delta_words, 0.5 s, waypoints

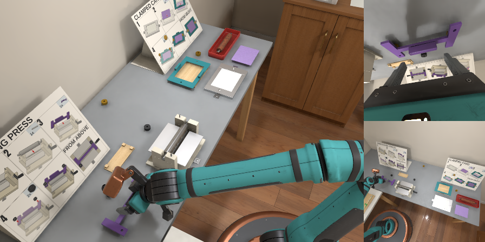R -167 908 495, -56 77 30, -46 0 -89, 96. Camera 1795, -1 75 67, 100 1 0

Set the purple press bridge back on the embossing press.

R left 5 down 43 away 3 close 3
